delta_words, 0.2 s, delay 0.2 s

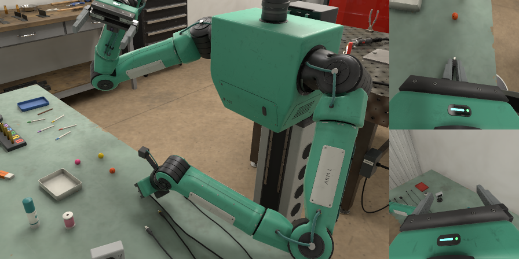R -230 224 834, -23 33 -92, -95 -28 13, 110. L -155 699 823, -49 70 52, 74 1 68, 10. Camera 724, 0 51 86, 100 0 0

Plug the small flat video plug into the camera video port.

R right 0 tipaway 0 L right 4 up 62 near 15 tipnear 11 ccw 7 tipleft 2 close 10
